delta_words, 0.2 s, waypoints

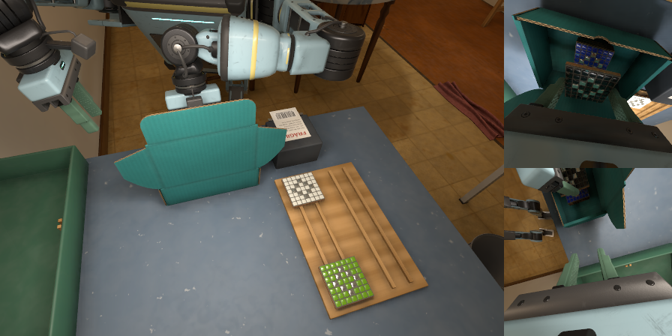R -293 374 387, 20 98 2, 20 -2 -98, 35. L -106 489 435, 10 92 -37, 96 0 27, 81. Base. Camera 1404, 1 81 59, 100 -2 0

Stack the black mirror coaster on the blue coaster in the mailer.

R right 0 L right 1 down 30 close 6 B500500500
